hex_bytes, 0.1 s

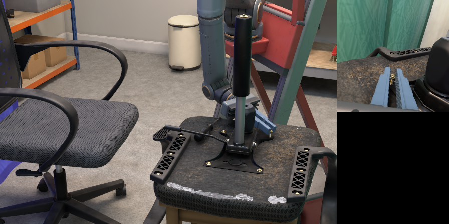R 307 783 1604, 57 22 -80, -81 0 -58, 13. Camera 1443, -1 41 91, 100 2 0

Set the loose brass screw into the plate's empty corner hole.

7F2800804800800800EA1
